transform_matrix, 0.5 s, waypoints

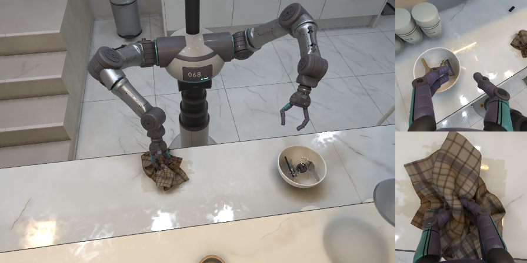R 428 -166 15, 44 2 -90, 17 -98 6, 0, tips 0 -10 96, 8 2 97, -8 2 97. L 449 230 192, 54 -34 -77, -53 -85 0, 34, tips 0 23 96, 8 -22 96, -8 -22 96. Camera 968 -122 863, -62 9 -78, 14 99 0
right matrix: 0.884 0.168 0.436 0.428 0.176 -0.984 0.023 -0.166 0.433 0.057 -0.899 0.015; gripper: 0.000; thumb: 0.000 -0.010 0.096; index: 0.008 0.002 0.097; middle: -0.008 0.002 0.097
left matrix: 0.652 -0.531 0.541 0.449 -0.406 -0.847 -0.343 0.230 0.640 0.004 -0.768 0.192; gripper: 0.034; thumb: 0.000 0.023 0.096; index: 0.008 -0.022 0.096; middle: -0.008 -0.022 0.096

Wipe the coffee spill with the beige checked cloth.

right matrix: 0.902 -0.037 0.429 0.471 -0.007 -0.997 -0.072 -0.269 0.431 0.062 -0.900 0.014; thumb: 0.000 0.018 0.076; index: 0.008 -0.021 0.081; middle: -0.008 -0.020 0.082
left matrix: 0.652 -0.531 0.541 0.449 -0.406 -0.847 -0.342 0.230 0.640 0.004 -0.768 0.192; thumb: 0.000 0.022 0.096
